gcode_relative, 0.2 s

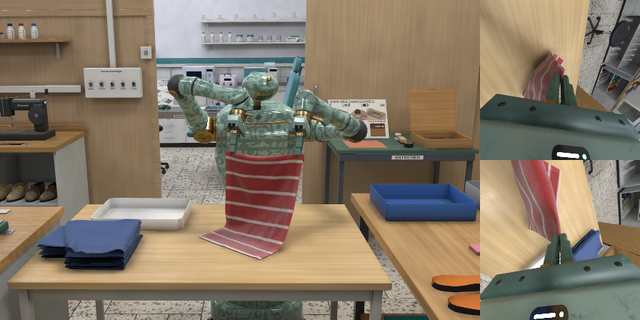R 539 -95 1114, 50 -13 -86, 82 -24 52, 5. L 602 142 1116, 50 -15 -85, 82 -24 52, 5. Base. Camera 2317 -26 1490, -97 -2 -23, -2 100 -1

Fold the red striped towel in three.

T1 G91 G1 X29.7 Y-2.5 Z32.7 A-1.6 B-4.6 C4.4 S6.2
T2 G91 G1 X11.0 Y1.4 Z31.9 A-1.4 B-4.3 C4.4 S7.2
